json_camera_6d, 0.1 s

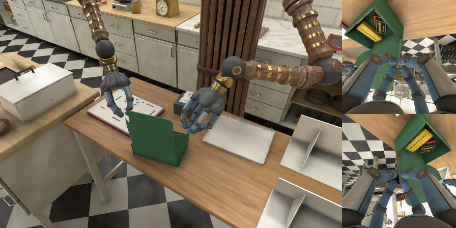R -206 -7 1023, 28 96 7, 76 -17 -63, 20, tips 0 -20 179, 20 0 179, 0 20 179, -20 0 179. L 78 54 937, -53 79 31, 85 50 15, 20, tips 0 20 179, 20 0 179, 0 -20 179, -19 0 179. Base. Camera 863, -3 -76 -65
{"right": {"position": [-0.206, -0.007, 1.023], "rotation": [0.590, -0.229, 0.774, 0.759, -0.172, -0.629], "gripper": 0.020, "thumb": [0.000, -0.020, 0.179], "index": [0.020, 0.000, 0.179], "middle": [0.000, 0.020, 0.179], "ring": [-0.020, 0.000, 0.179]}, "left": {"position": [0.078, 0.054, 0.937], "rotation": [0.037, -0.343, 0.939, 0.850, 0.505, 0.150], "gripper": 0.020, "thumb": [0.000, 0.020, 0.179], "index": [0.020, 0.000, 0.179], "middle": [0.000, -0.020, 0.179], "ring": [-0.019, 0.000, 0.179]}, "base": [0.000, 0.000, 0.000]}

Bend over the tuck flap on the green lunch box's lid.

{"right": {"position": [-0.219, -0.006, 1.021], "rotation": [0.568, -0.274, 0.776, 0.777, -0.131, -0.616], "gripper": 0.026, "thumb": [0.000, -0.025, 0.179], "index": [0.025, 0.000, 0.179], "middle": [0.000, 0.025, 0.179], "ring": [-0.025, 0.000, 0.179]}, "left": {"position": [0.075, 0.045, 0.928], "rotation": [0.110, -0.344, 0.932, 0.851, 0.518, 0.090], "gripper": 0.015, "thumb": [0.000, 0.016, 0.179], "index": [0.016, 0.000, 0.179], "middle": [0.000, -0.016, 0.179], "ring": [-0.016, 0.000, 0.179]}, "base": [0.000, 0.000, 0.000]}
